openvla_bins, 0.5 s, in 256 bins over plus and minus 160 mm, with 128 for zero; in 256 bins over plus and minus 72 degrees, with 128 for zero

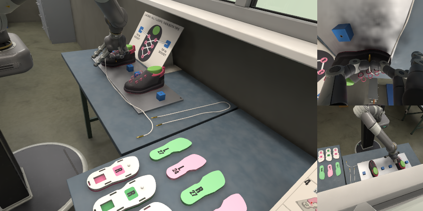R -252 -275 1134, -21 47 86, -91 23 -34, 0, tips 0 -14 157, 30 116 165, 0 8 160, -30 114 166. Base. Camera 532, 9 -81 -58

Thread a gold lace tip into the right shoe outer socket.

131 155 110 101 126 120 0 128 128 128 128 121 133 128 126 127 128 127 129 128 128 128
